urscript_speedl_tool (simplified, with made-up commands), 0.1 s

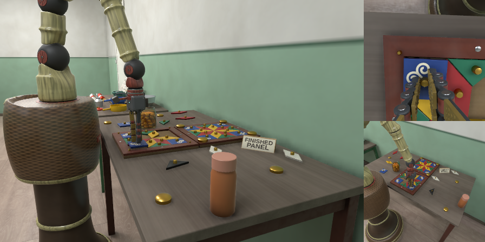R -185 314 1029, 0 100 0, -45 0 89, 12. Base. Camera 371, 0 23 97, 100 0 0

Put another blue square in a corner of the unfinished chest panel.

speedl(in_tool([-0.004, -0.001, 0.008, -0.01, 0.01, -0.05]), a=5)
rq_move(255)
set_base([0.000, 0.000, 0.00])
